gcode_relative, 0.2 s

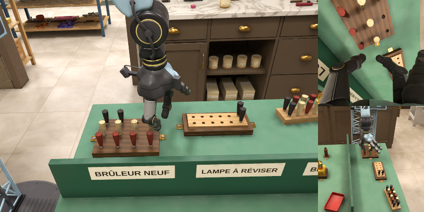R 701 -11 114, 5 7 -100, 40 91 9, 27, tips 0 -27 176, 30 124 157, 0 24 178, -30 124 157. Base. Camera 746 -587 574, -7 81 -59, 100 6 -4

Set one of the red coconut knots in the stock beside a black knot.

G91 G1 X-19.7 Y-10.6 Z-9.2 A0.2 B0.2 C1.3 S27.1
